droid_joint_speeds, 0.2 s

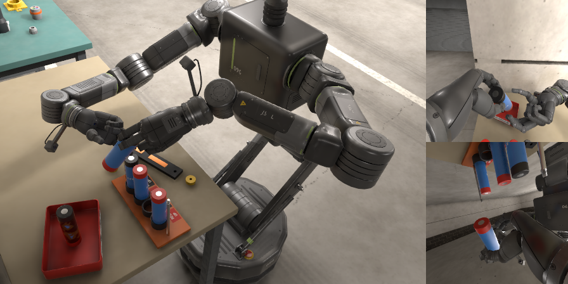R joints 66 9 -37 48 126 -95 150, 552 46 285, 7 93 37, -78 28 -56, 65, tips 15 8 124, 23 89 125, 6 86 126, -10 40 60, -22 40 55. L joints 110 52 -95 122 44 -55 115, 534 97 340, 39 -59 -71, -92 -28 -27, 32, tips 14 -22 124, 23 -68 125, 6 -70 125, -10 -43 56, -22 -42 51. Torso joints 272. Base. Camera 805 651 925, -49 -52 -69, -78 62 9

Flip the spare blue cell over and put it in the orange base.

[-0.15, 0.38, 0.01, 0.38, -0.13, -0.02, -0.14, 0.22, 0.000, 0.000, 0.000, 0.002, -0.027, 0.006, 0.000, 0.000, 0.000, -0.003, 0.000, 0.018, -0.004, 0.004, 0.000, 0.13, -0.04, -0.05, -0.03, 0.31, -0.05, -0.30, 0.83, 0.000, 0.000, 0.000, 0.000, 0.000, 0.000, 0.000, 0.000, 0.000, 0.000, 0.000, 0.000, 0.000, 0.000, 0.000, 0.000, 0.000, 0.000, 0.00]
